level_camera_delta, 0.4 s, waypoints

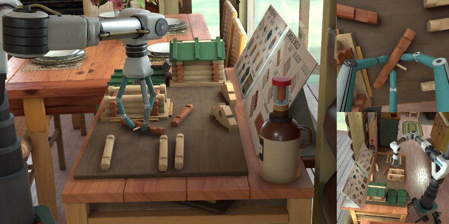R -103 588 1482, 0 100 -1, -62 0 -78, 31, tips 0 -16 201, 21 13 199, -21 13 199. Base. Camera 620, -2 35 94, 100 4 0

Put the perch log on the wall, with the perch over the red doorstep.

R494437510500512500486t500510497i498492499m503492498 B500500500
